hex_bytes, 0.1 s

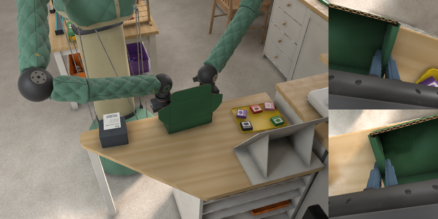R -48 1027 1021, 0 100 0, 95 0 30, 9. L 153 1036 1083, 0 100 0, 95 0 31, 9. Camera 1068, -3 69 72, 100 5 0

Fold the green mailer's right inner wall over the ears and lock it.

802801826809801809EDF8018028008008007FFFFF
